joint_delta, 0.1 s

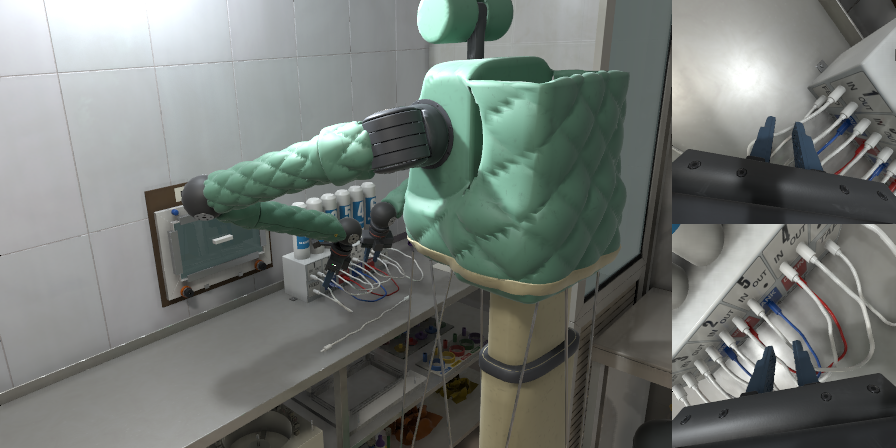R joints 75 44 -117 120 -148 69 -56, 632 -171 128, 42 -7 -90, -44 -89 -13, 24. L joints 73 30 -115 117 -143 82 -37, 598 57 121, 39 15 -91, 62 -77 14, 24. Torso joints 924. Base. Camera -763 1078 880, 75 -59 -31, -63 -78 -4

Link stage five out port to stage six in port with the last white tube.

R481495512522510576583500 L476517509524513560584500
